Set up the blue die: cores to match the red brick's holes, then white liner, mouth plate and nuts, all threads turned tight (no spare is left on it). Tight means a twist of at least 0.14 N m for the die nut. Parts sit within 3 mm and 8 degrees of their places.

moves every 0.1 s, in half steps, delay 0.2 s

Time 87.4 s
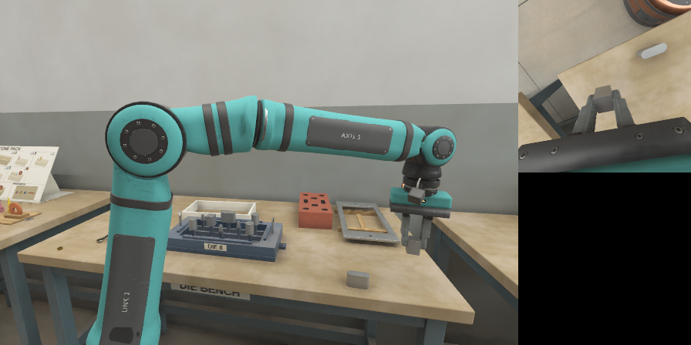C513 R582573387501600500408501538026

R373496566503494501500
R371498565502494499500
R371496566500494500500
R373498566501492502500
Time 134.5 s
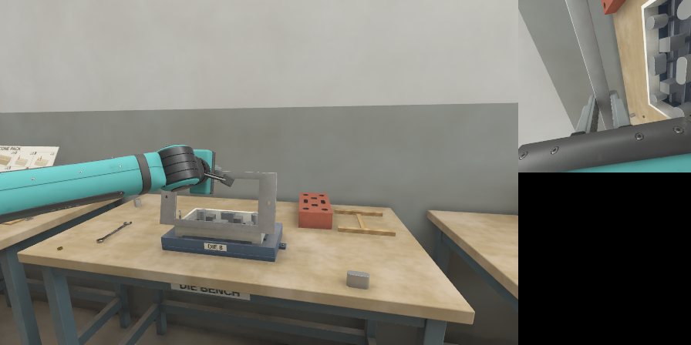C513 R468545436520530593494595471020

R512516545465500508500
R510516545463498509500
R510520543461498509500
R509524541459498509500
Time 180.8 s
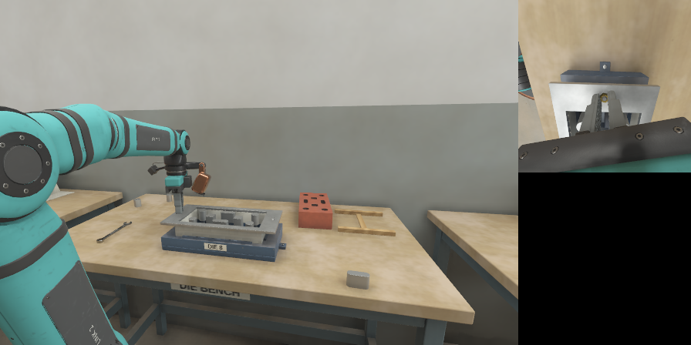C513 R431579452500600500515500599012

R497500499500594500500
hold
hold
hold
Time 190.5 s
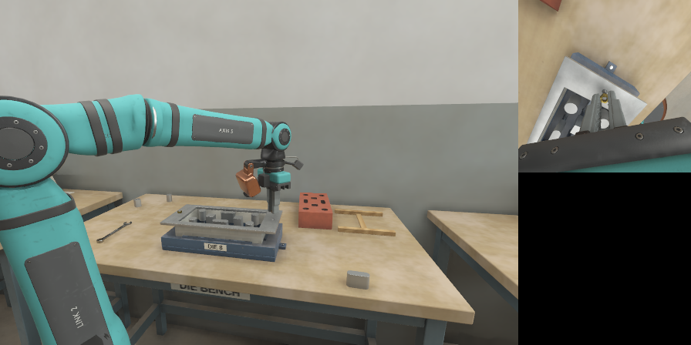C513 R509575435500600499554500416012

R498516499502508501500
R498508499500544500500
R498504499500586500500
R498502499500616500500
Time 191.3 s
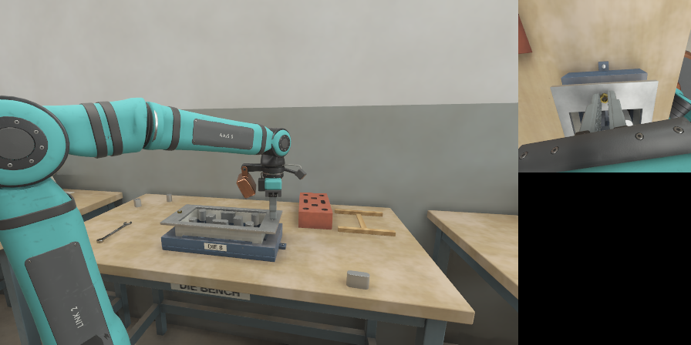C513 R509578435500600500467500405012

R497502499502630499500
R497502500502630499500
R499502499501628499500
R498502499500628500500
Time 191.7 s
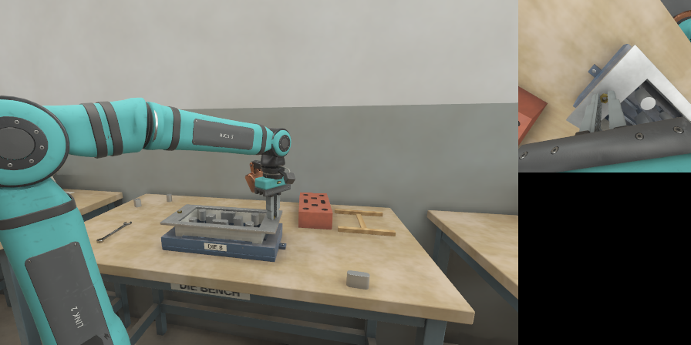C513 R509578435500600500414500448012

R498502499500628500500
R498502500500630500500
R498502500500630500500
R498502499500630500500
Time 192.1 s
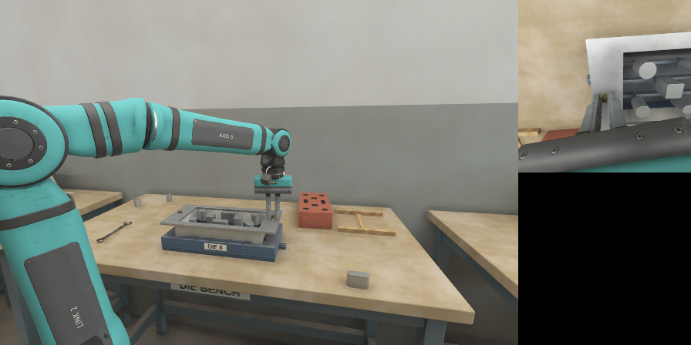C513 R509578435500600500403500524012

R497502499500628500500
R497502500500628500500
R497502500500628500500
R497502501500630500500
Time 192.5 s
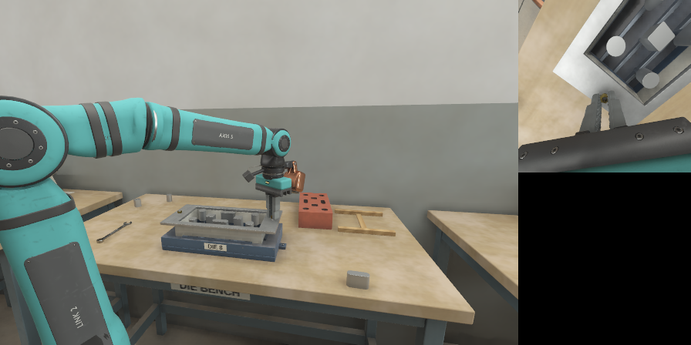C513 R509578435500600500449500586012

R498502499500630500500
R498502500500630500500
R498502500500628500500
R498502501500628500500
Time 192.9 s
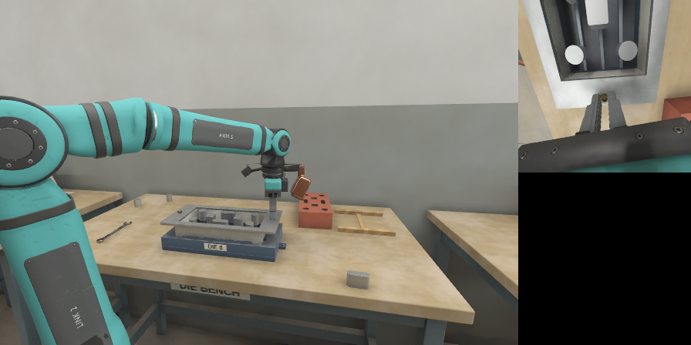C513 R509578435500600500535500594012

R498502501500628500500
R497502500500630500500
R497502500500630500500
R498502499502630501500
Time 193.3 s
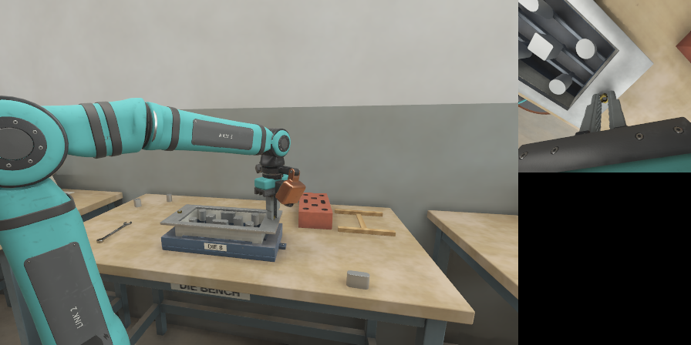C513 R509578435500600500591500542012

R498502499502628501500
R498502500502628500500
R498502500500622500500
R498502501500586500500
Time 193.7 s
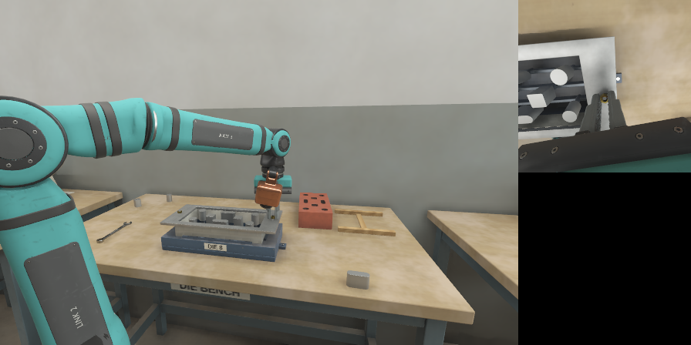C513 R509578435500600500594500465012

R498502501500544500500
hold
hold
hold
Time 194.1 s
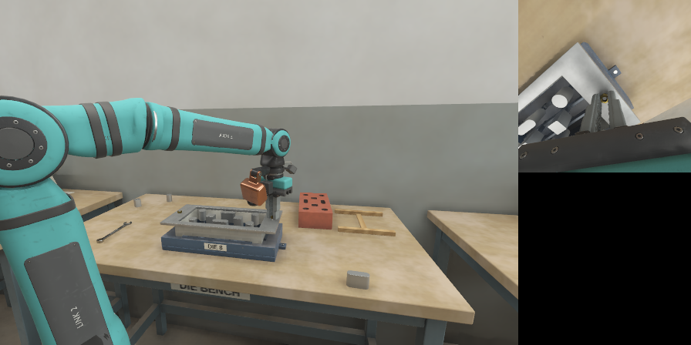C513 R509578435500600500580499440012

R497502500501500502510
hold
R499500498
hold
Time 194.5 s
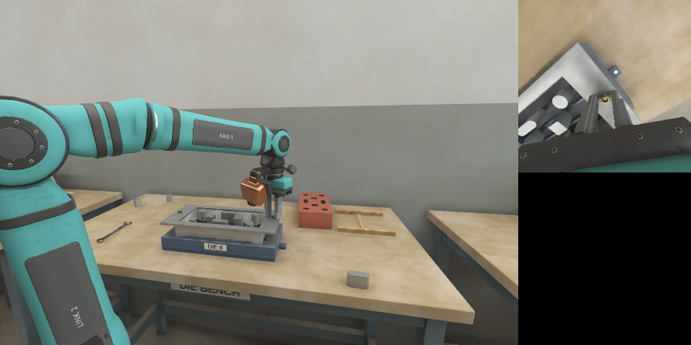C513 R509579435500600500580500440022

R499496498500494500500
R499498498500462500500
R499498498502424499500
R499498498502390499500
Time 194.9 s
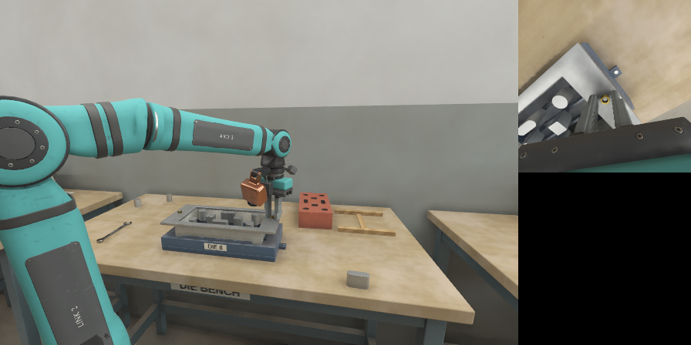C513 R509579435499600500587500451022

R499498498501374497500
R498498499499368498500
R498498498500366498500
R498496498500366500500
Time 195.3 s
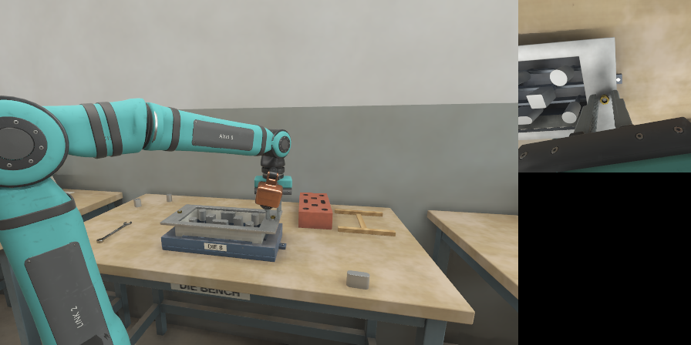C513 R509579435500600500597500525022

R499496497500364500500
R498498499500364500500
R499498499501366499500
R499498498502366499500
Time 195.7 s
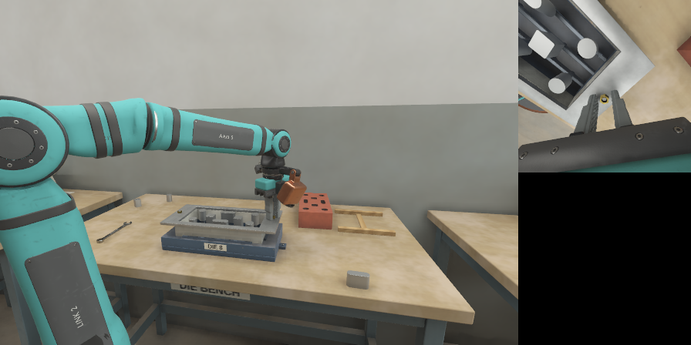C513 R509578435500600500556500583022

R499498498502366499500
R498498498500366500500
R498498498500366500500
R499498498500366498500
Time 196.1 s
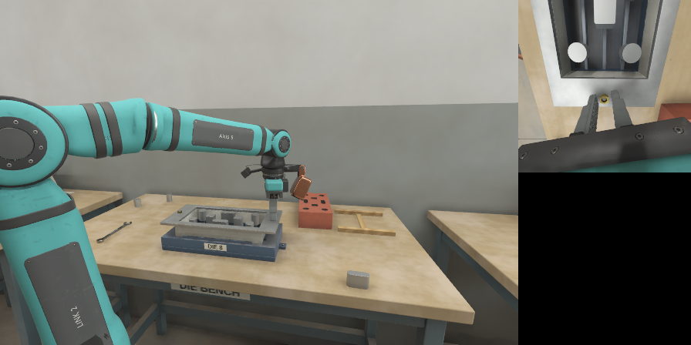C513 R509579435500600500476500597022

R498498499501366498500
R498498499500364500500
R499498498500364500500
R499498498501366502500
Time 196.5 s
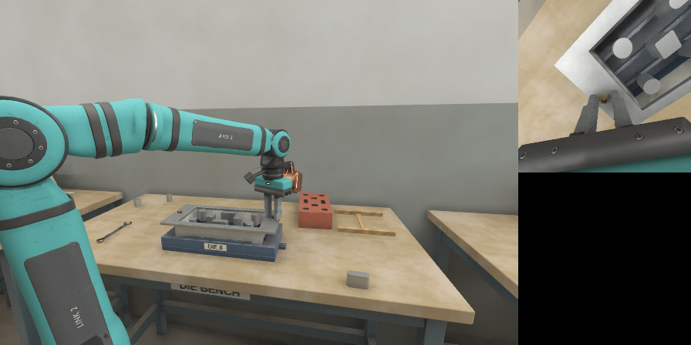C513 R509579435500600500412500548022

R499498498500366500500
R498498498500366500500
R498498498500366500500
R499498497500366500500
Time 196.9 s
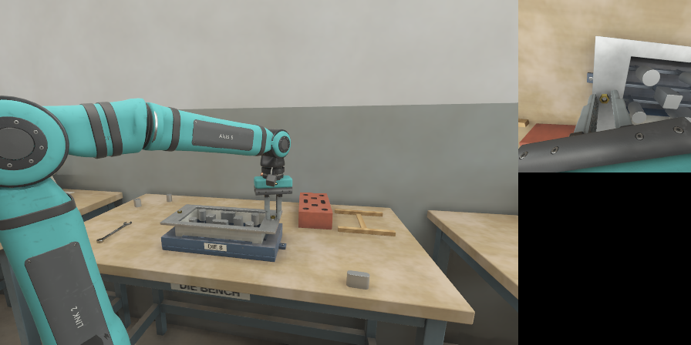C513 R509579435500600500409500458022

R499498497500366500500
R499498499500370500500
R499496498500398500500
R499496498500434500496
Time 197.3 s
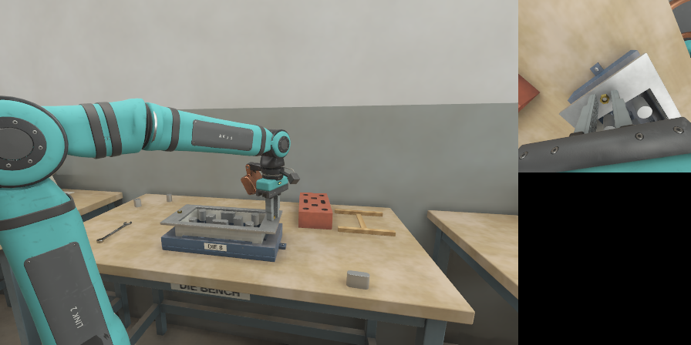C513 R509579435500600500460500409022

R499498498500468500500
R498498500500492502482
R498498500500528502500
R498498500500566500500
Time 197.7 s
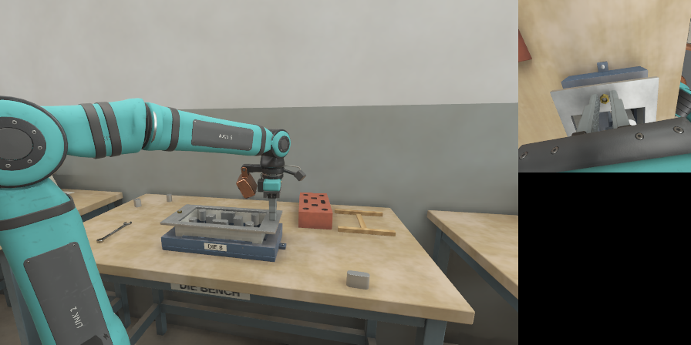C513 R509578435500600500487500401012

R498498500500600500500
R498498499500620500500
R497498499500630500500
R497498500500632500500
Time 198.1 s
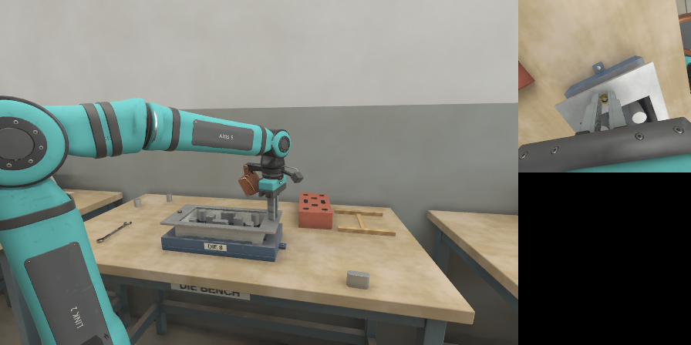C513 R509579435500600500434500425012

R499498499500632500500
R498498499500632500500
R498498499500634500500
R498498500500632498500
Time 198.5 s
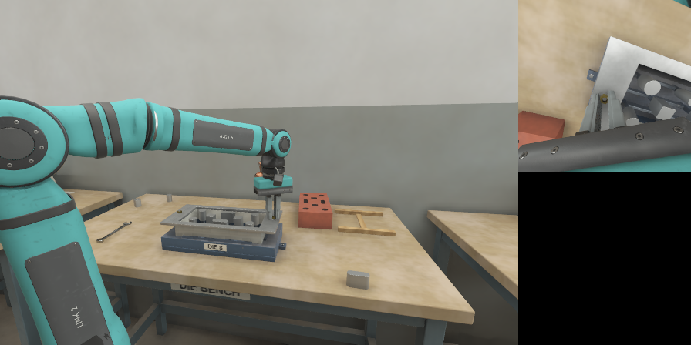C513 R509579435500600500400500497012

R498498500500632500500
R498498501500632500500
R497498499500632500500
R497498500500632500500
